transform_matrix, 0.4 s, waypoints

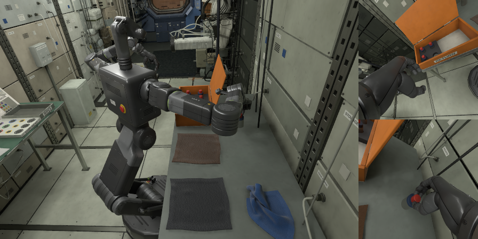R 423 -387 151, 6 -3 -100, 98 20 5, 16, tips 15 29 124, 23 61 125, 6 60 125, -11 43 56, -22 42 51. L 342 288 294, 0 1 -100, -82 58 1, 41, tips 15 -19 124, 24 -75 125, 6 -75 125, -10 -40 66, -22 -39 59. Base. Camera -482 -910 797, 55 63 -55, 72 -69 -7
right matrix: -0.197 0.979 0.056 0.423 0.979 0.199 -0.031 -0.387 -0.041 0.049 -0.998 0.151; gripper: 0.016; thumb: 0.015 0.029 0.124; index: 0.023 0.061 0.125; middle: 0.006 0.060 0.125; ring: -0.011 0.043 0.056; little: -0.022 0.042 0.051
left matrix: -0.576 -0.818 -0.003 0.342 -0.818 0.576 0.008 0.288 -0.005 0.007 -1.000 0.294; gripper: 0.041; thumb: 0.015 -0.019 0.124; index: 0.024 -0.075 0.125; middle: 0.006 -0.075 0.125; ring: -0.010 -0.040 0.066; little: -0.022 -0.039 0.059
base: 0.000 0.000 0.000

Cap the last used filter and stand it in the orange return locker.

right matrix: -0.185 0.980 0.074 0.358 0.981 0.188 -0.042 -0.366 -0.055 0.065 -0.996 0.214; gripper: 0.001; thumb: 0.016 0.049 0.117; index: 0.022 0.051 0.122; middle: 0.006 0.050 0.120; ring: -0.011 0.042 0.056; little: -0.021 0.042 0.051
left matrix: -0.576 -0.818 -0.003 0.342 -0.818 0.576 0.009 0.288 -0.005 0.008 -1.000 0.294; gripper: 0.042; thumb: 0.016 -0.018 0.124; little: -0.021 -0.039 0.060
